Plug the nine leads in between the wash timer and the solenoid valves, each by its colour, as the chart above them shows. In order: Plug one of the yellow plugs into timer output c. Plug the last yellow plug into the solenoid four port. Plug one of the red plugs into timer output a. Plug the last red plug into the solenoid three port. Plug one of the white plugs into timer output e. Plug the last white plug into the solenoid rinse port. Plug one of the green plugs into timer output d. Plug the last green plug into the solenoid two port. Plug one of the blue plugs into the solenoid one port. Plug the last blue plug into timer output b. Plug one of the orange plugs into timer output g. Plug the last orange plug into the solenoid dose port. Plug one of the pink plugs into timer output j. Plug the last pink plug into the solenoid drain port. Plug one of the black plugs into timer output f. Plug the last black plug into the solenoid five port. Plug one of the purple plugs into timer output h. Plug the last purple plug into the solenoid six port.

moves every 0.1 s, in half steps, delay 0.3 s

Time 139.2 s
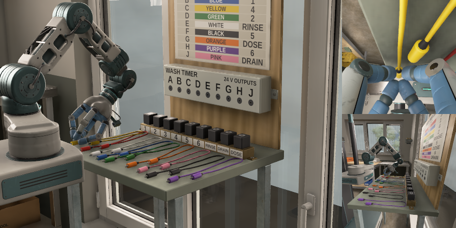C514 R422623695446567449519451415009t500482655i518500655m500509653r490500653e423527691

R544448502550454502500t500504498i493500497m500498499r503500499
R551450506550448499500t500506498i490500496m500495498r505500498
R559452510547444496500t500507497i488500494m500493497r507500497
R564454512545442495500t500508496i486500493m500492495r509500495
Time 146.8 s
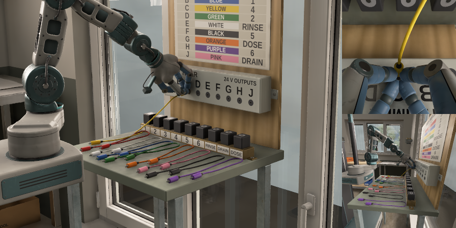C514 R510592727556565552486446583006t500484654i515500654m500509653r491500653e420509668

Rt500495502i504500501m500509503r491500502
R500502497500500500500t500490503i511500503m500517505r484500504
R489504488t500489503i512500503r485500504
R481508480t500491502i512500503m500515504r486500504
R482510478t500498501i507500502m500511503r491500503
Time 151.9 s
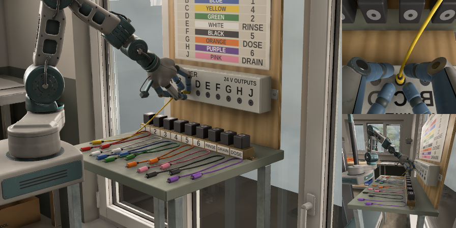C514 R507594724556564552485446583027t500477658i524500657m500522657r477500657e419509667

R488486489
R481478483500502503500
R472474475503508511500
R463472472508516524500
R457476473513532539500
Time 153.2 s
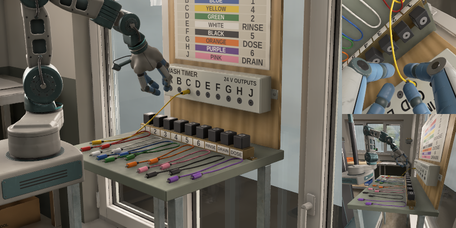C514 R489588712535585539562448558026t500477657i523500657m500523658r477500657e403507662

R442526480490580553500
R437530481486580549500
R435534482481580545500
R434534484477580541500
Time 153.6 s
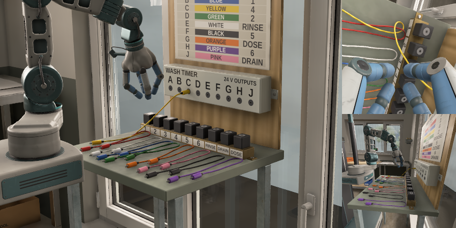C514 R477592707515595526597482513026t500477657i523500657m500523658r477500657e405507663

R434534484472580540500
R436536488468580536500
R439538491465580533500
R442538493459578531500
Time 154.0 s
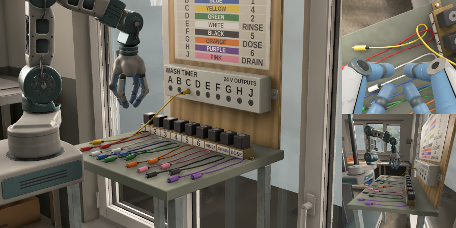C514 R463599703493599511589511457026t500477657i523500657m500523658r477500657e408508665

R443540495455578527500
R449542497450576522500
R455542500447574520500
R463538502447568517500
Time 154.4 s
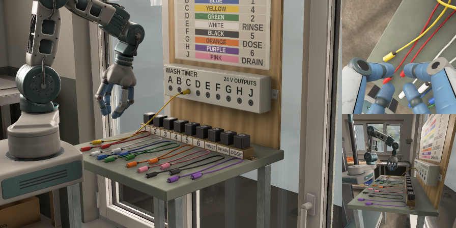C514 R449606700471596496547511413026t500477657i523500657m500523658r477500657e415509669

R470536503448560513500
R479528505459544509500
R488520505471530506500
R494510500485516502500
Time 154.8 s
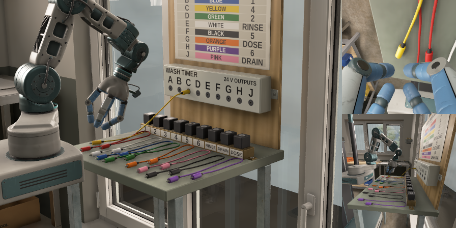C514 R438615700451585482497478403026t500477657i523500657m500523658r477500657e426514677

hold
hold
hold
R504508504499498504500
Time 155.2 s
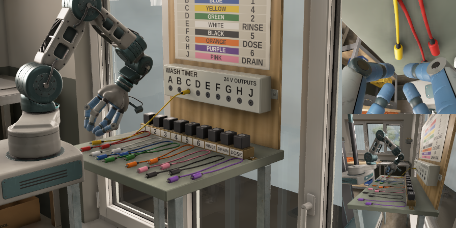C514 R435619700442578476477456414026t500477657i523500657m500523658r477500657e434519682

R510518507496496510500
R516528509495496514500
R516532509494496516500
R510530507495496512500
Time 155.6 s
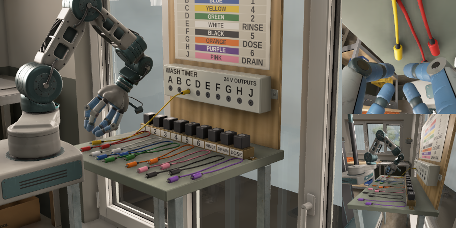C514 R435619700442577475477455414026t500477657i523500657m500523658r477500657e435520683

R507526504
R501518501
R500510500500502500500
R500510500t500498501i502500501
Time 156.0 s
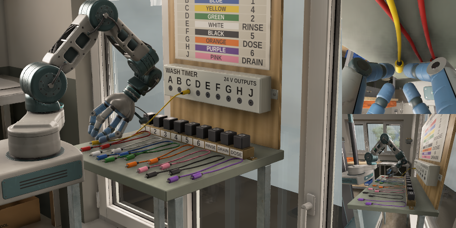C514 R438625702435570470485449415026t500477657i523500657m500523658r477500657e446528688

Rt500497502i503500502
Rt500496502i504500502
Rt500495502
R499508501500500500500t500494502i505500503
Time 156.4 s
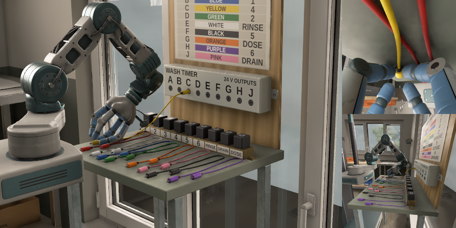C514 R438627702434569470485449415024t500480656i520500656m500523658r477500657e447529689

Ri506500503
Rt500493503
Rt500496502i504500502m500495500r504500501
Rt500497501
Ri503500501m500495500r504500500
Rt500498501i502500501m500499499r501500499
Rt500503499i494500498m500492496r509500496
Rt500508496i486500493m500484491r516500491
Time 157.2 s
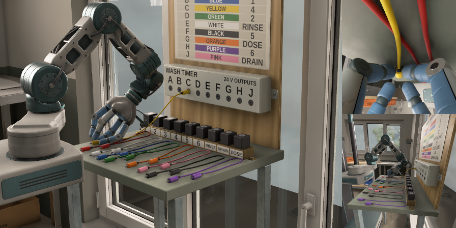C514 R438627702434569470485449415020t500480656i520500656m500519658r479500658e448529689

Rt500512494i481500490m500480489r520500489
Rm500486492r514500492
hold
Rm500489493
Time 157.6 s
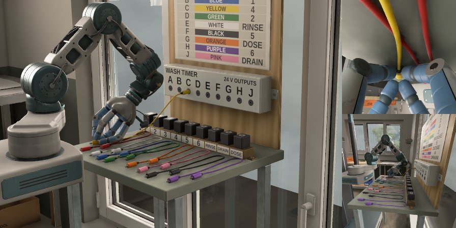C514 R438627702434569470485449415009t500482655i518500655m500510653r489500653e448530689

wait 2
R499500501
R499494501
R499484499503500497500e481490491
R501474499505500494500t500506498i489500495m500495497r505500497
R508462497511500485500t500502500i495500498m500501500r499500500
R518454498516498476500r501500500
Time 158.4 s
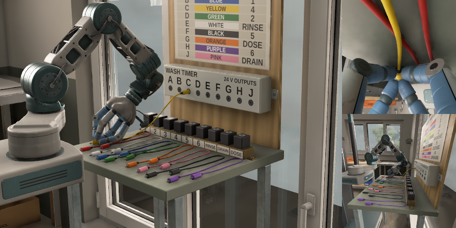C514 R438627702435569470485449415008t500482655i518500655m500509653r490500653e447529689

R528450498524496468500m500499500r501500500
R537448498529496459500t500505497i491500496m500496498r504500498
R551450497531494453500t500507497i489500495m500494497r506500497
R561454498531494450500t500508496i487500493m500492495r508500495
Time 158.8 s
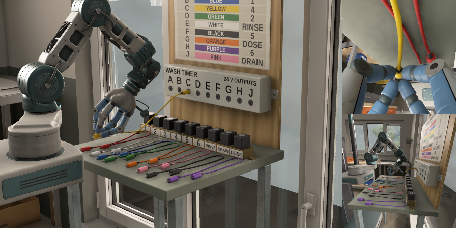C514 R440620702442578476480458412011t500480656i519500656m500511653r488500654e438522684

R571458502530494452500t500509495i485500492m500490494r510500494
R578462503529494453500t500511495i483500491m500489493r512500493
R584466503527494452500t500509496i486500493m500491495r509500495
R587472502527496452500t500510495i484500491m500490494r511500494
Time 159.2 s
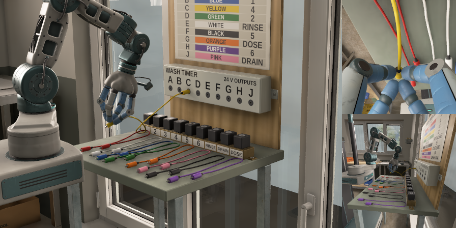C514 R453609703475597497474490404009t500481656i518500655m500510653r489500653e415510670

R589478505527496452500t500511495i483500491m500489493r512500493
R594484506527494452500
R595494505527494449500
R594504506527496449500
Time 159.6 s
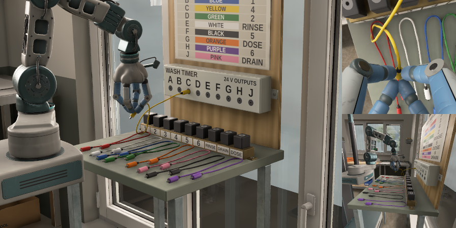C514 R469603704505599514478515403009t500481655i517500655m500509653r490500653e408508666

R585514510524498455500
R577520510521498462500
R556524510514498472500
R537526507509498481500
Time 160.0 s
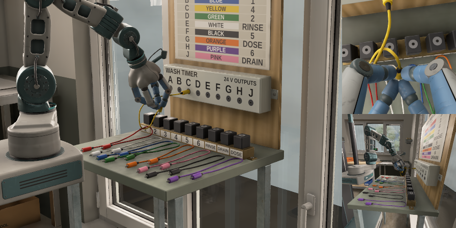C514 R490601705537587533492538408008t500482656i517500655m500509652r490500653e407508664

R517522505505500491500
R507514504t500509496i485500493m500491496r509500495
R500506503t500505498i492500497m500497499r503500499
Rt500503499i494500498m500499500r501500500
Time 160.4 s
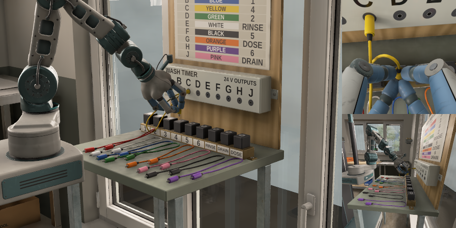C514 R503605707554573542503548412008t500482656i517500655m500509652r490500653e417509665

Ri493500497
Rt500505498
hold
Ri491500496m500496498r504500498
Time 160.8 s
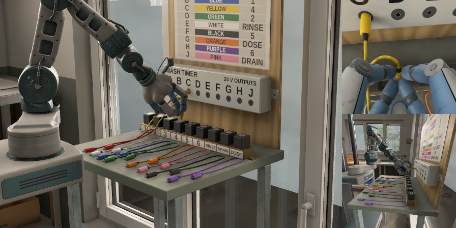C514 R504607708555572543503549413010t500481656i518500656m500510654r489500654e419510665

R500502500t500506498r505500498
R497504500
R497506500i490500496
R499508499
R500508500e500508503
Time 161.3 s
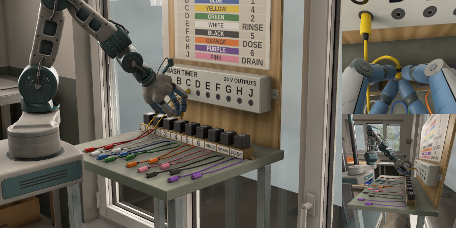C514 R504607708555572543503549413010t500481656i518500656m500510654r489500654e420510665

R500506500
R500504500
Rt500507496i488500494m500494497r506500496
R501504501
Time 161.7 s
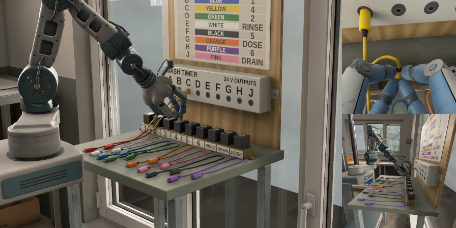C514 R503609708554572543503549413010t500481657i518500657m500510654r489500654e420510666

R500504500t500509496i486500493m500491496r509500495
R500506500t500511495i484500491m500489494r511500494
R500506500500500500500t500512495i481500490m500487493r513500493
Rt500513493i479500488m500485491r515500491
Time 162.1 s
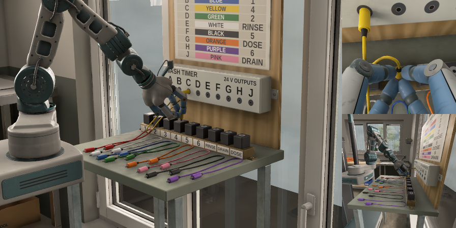C514 R503609708555572543503549413009t500481656i518500656m500510654r489500654e420511666

Rt500515492i477500486m500483489r518500489
R500500500
Ri477500487r517500489
hold
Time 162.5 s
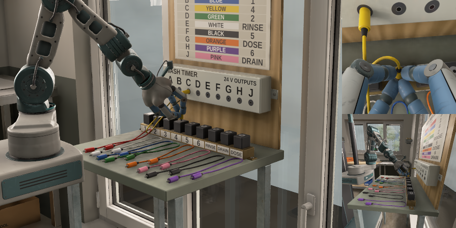C514 R503609708555572543503550413007t500482656i517500656m500509654r490500654e420511666

hold
hold
hold
R500504500t500509496i486500493m500492495r509500495
R500506500t500505498i491500496m500497498r504500498
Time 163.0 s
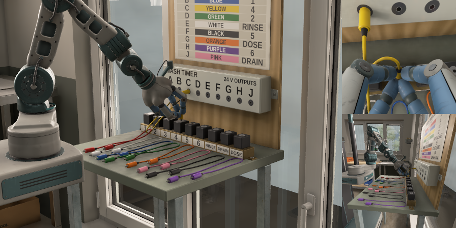C514 R503609708555572543503549413007t500483656i517500656m500508653r490500654e420511666

R500508500t500506497i489500495m500495497r505500497
Rt500508496i486500493m500492495r508500495
Rt500510495i484500491m500489494r511500493
Rt500512494i481500490m500487492r513500492
Rt500513494i479500489m500485491r515500491
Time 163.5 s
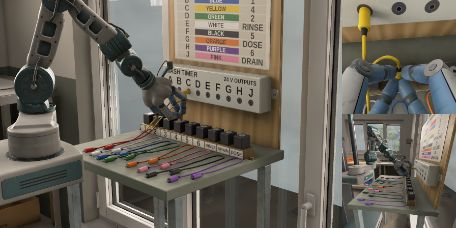C514 R503609708555572543503550413009t500482656i518500656m500510654r489500654e421511666

Rt500515492i477500486m500483489r518500489
hold
R500510500r517500489
R500514500t500514493
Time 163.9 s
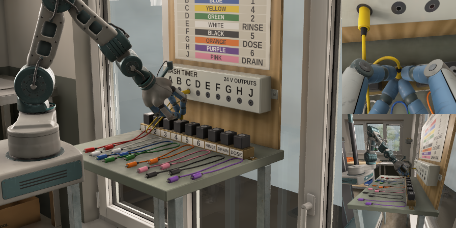C514 R503609708555571543503550413007t500482656i517500656m500509653r490500654e421511666

R500518500
R500520500
R499520499
R500516500
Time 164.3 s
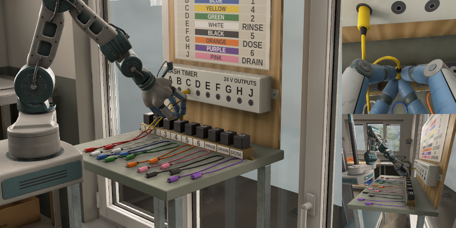C514 R504610708555571543503550413007t500483655i517500656m500508653r490500654e421511666

hold
hold
R501502501500500500500
hold
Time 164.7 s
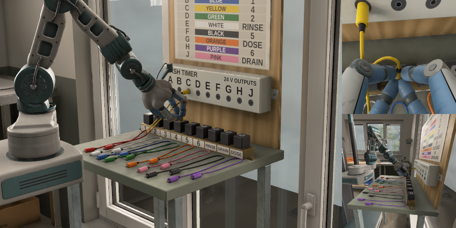C514 R503611708556571543504550413007t500482655i517500656m500508653r490500654e422512666

R501502501
hold
R500500500500500500500
hold
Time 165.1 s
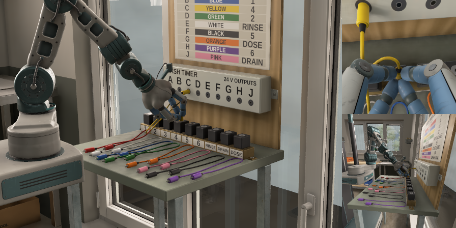C514 R503611708556571544504550414007t500483656i517500656m500508653r490500654e422512666

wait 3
R500504500499500501500t500513494i480500489m500486491r515500491
R500510500497500503500t500506497i490500495m500497497r504500497
R500512500t500498501i502500500m500510503r492500502
Rt500495502i506500502m500514504r487500504
Rt500495502i506500502
Ri505500502m500511504r489500504
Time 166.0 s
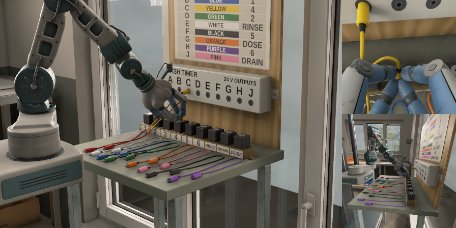C514 R503611708555571543504550413008t500482656i517500656m500509653r490500654e422512666

R500504500t500497501i504500501m500511504r488500504
R497504497t500498500i501500500m500512504r487500504
R491498492i499500500m500513505r487500505
R482488487m500513505r487500505
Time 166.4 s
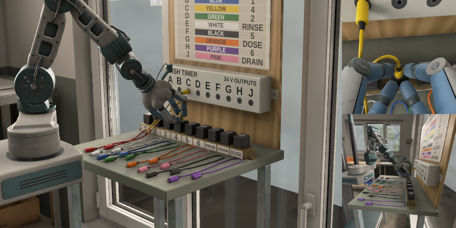C514 R503612708555571543504550413019t500477658i523500658m500515654r485500654e422512666

R468472482496500507500t500501500m500505502r488500504
R449456473491500516500m500497499r500500499
R424454464482502529500m500495498r505500498
R404458457473504543500r506500498
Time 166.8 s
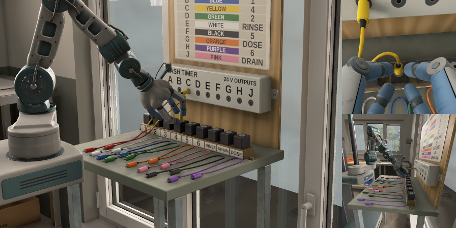C514 R502610706555572543503549413033t500475658i524500658m500527659r474500659e420511665

R390472455465504554500r504500499
R381490455459504563500t500501500
R380508457458504565500m500499500
R383518460458504565500r501500500
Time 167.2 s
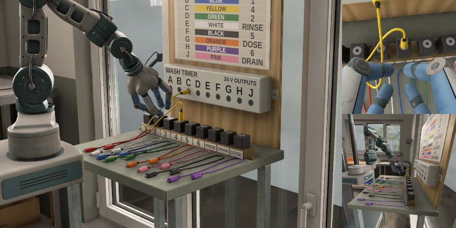C514 R487602699540585533494539408029t500476658i523500658m500524658r475500658e402508662

R386530459458504562500
R390542461455504562500
R401552467456504560500
R416560473459504557500
